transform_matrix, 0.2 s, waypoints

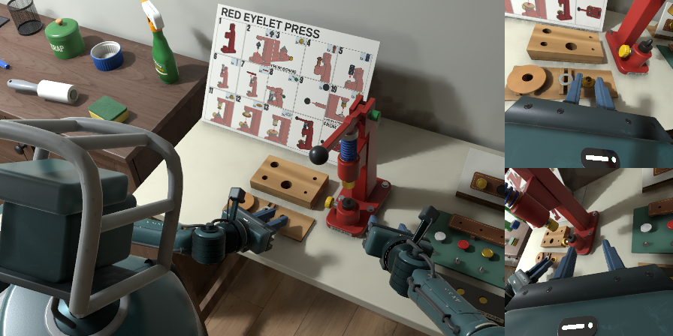R 576 -86 911, 63 59 -50, 48 -81 -34, 48. L 513 146 832, 88 -3 -46, -3 -100 1, 25. Base. Camera -99 -454 1877, 48 51 -72, 65 -75 -10
right matrix: 0.602 0.485 0.635 0.576 0.028 -0.807 0.590 -0.086 0.798 -0.337 -0.499 0.911; gripper: 0.048
left matrix: 0.465 -0.034 0.885 0.513 -0.011 -0.999 -0.032 0.146 0.885 0.005 -0.465 0.832; gripper: 0.025
base: 0.000 0.000 0.000

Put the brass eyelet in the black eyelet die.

right matrix: 0.603 0.483 0.635 0.575 0.026 -0.807 0.590 -0.086 0.798 -0.339 -0.499 0.912
left matrix: 0.465 -0.034 0.885 0.525 -0.011 -0.999 -0.033 0.145 0.885 0.006 -0.465 0.825
base: 0.000 0.000 0.001
